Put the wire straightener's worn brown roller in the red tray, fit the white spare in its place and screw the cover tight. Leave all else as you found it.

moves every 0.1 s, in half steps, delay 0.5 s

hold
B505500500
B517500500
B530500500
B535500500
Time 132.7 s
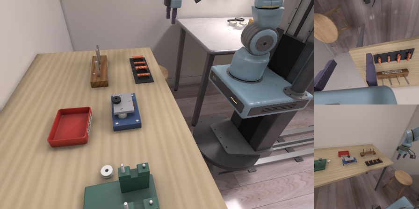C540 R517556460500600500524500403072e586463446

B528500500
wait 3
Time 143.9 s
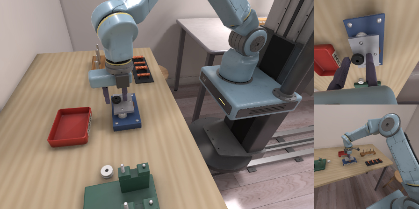C540 R477581354499600500598501521037e525495410

R484500491500614500500
R482500497500612500500
R482502498500614500500
R482500503500614500500
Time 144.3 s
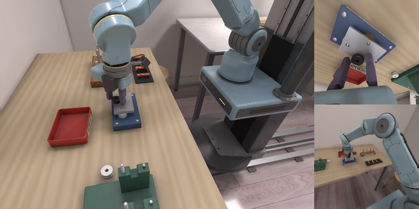C540 R476581350499600500582501442037e529495402

R483500507499614502500
R484500510500614500500
R488500513500612500500
R489500515500614500500e509504486
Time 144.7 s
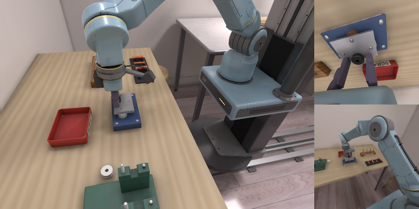C540 R473581348500600501509501400037e532497395

R495500517500614500500
R497500518500612500500
R503500518500614500500
R507500519500614500500
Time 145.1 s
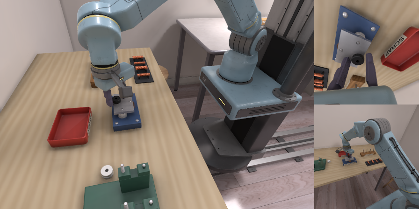C540 R469581349499600500429500429037e534499390

R510500516500614500500
R512500514500614500500
R514500509499614502500
R516500503502610501500
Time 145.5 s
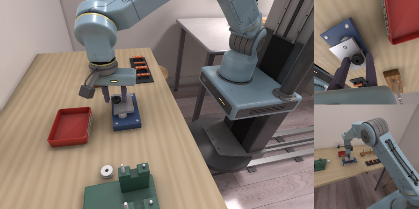C540 R468581353499600501400499508037e537500386

R513502500500576500500
R504502499500530500500
hold
R500500500
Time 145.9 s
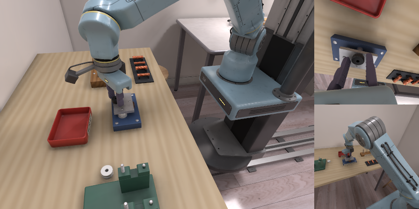C540 R470581357500600500442500582037e542500380

R500500500500498500479
R501500498
R502500494500498500500
R500500494500472500500e502506494
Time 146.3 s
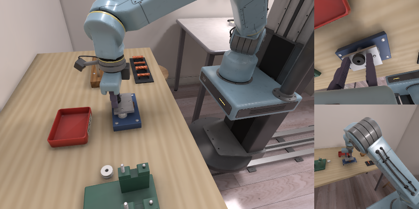C540 R472581357499600500494500600037e547501375

R495500496500436500500
R493500496502416501500
R491500495500402500500
R492500493500390500500
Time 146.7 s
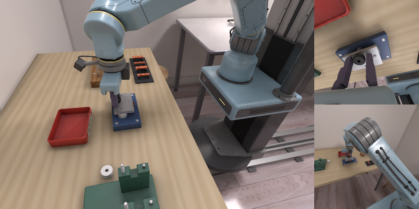C540 R472581357499600500494500600027e547501375

R493500489500384500500
R495498488500382500500
R498498487500382500500
R500498487500384500500
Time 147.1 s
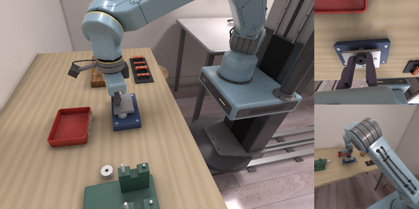C540 R471581356499600501455499589024e545501376

R504498489500382500500
R505498489500384500500
R507500490500382500500
R509500492500384500500
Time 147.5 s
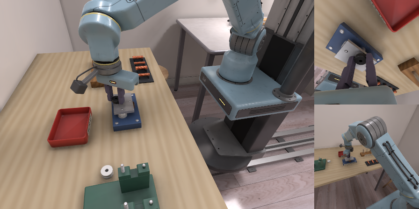C540 R469581353499600500401499513024e539499384

R510500495501382498500
R512500495501384498500
R513500500500386500500
R512500502500386500500
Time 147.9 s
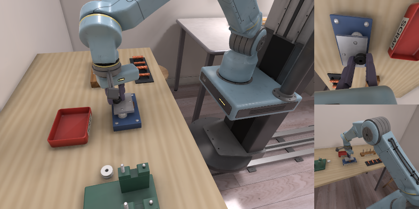C540 R470581351499600500421499439024e536498389

R511500504500388500500
R509500505500388500500
R508500507500388500500
R506500508500388500500
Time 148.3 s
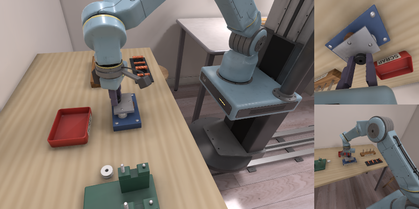C540 R473581350500600500498500400024e533497394

R503500509500390500500
R501500509500392500500
R500500508500392500500
R497500510500392500500
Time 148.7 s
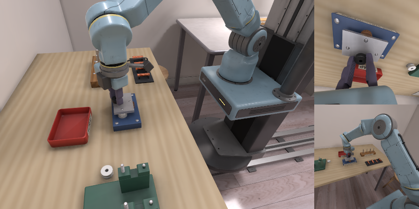C540 R475581351500600500575501433024e530496401

R496500507500394500500
R494500506500396500500
R492500504500396500500
R492500504500398500500
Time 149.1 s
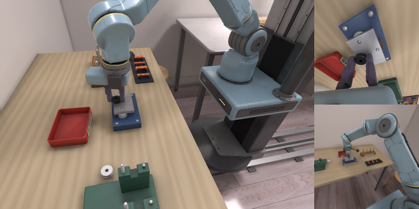C540 R475581353499600501599501510024e526495407

R491500501501398498500e474520523
R492500500501398498500e457536537
R492500498501396498500e445554548
R492500498501418498500e455552538
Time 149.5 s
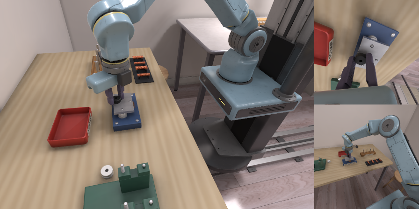C540 R474581355499600501561500579024e522497413

R498500499501462498500e478528516
hold
hold
R499500504500500500513
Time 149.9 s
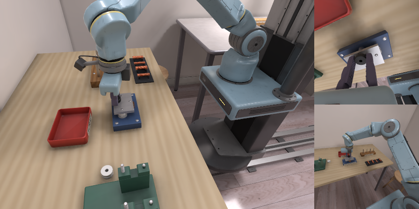C540 R472581356498600500487499599024e516502419

R500500508500508500500
R505500510501546498500e524470484
R512502508501584498500e550444459
R516498503500600500500e554446456
